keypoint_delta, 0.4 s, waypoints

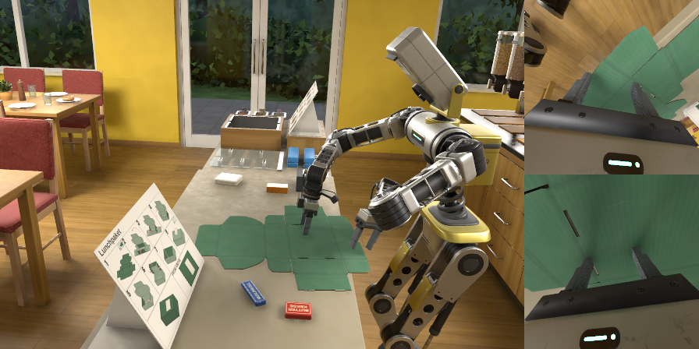R 177 746 1494, -14 99 0, 2 0 -100, 70. L 346 717 1309, -32 94 -5, -82 -31 -48, 70. Base. Camera 762, 1 34 94, 100 -3 0

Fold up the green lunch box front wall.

R501512501500499496501500505 L521512530466477541478501473 B500500500
